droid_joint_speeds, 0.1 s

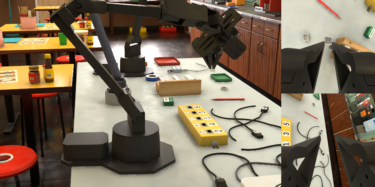R joints 8 -37 133 57 47 52, 335 -306 1072, 54 69 -48, 67 -2 74, 32. L joints 37 16 97 27 57 142, 382 131 904, -5 -44 -90, -88 -41 25, 15. Camera 49 -1425 1270, 2 96 -29, 100 -3 -1

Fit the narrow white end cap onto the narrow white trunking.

[0.47, 0.44, -0.34, -0.03, 0.05, -0.76, 0.52, 0.09, 0.13, -0.30, 0.21, 0.50, -0.15, 0.92]
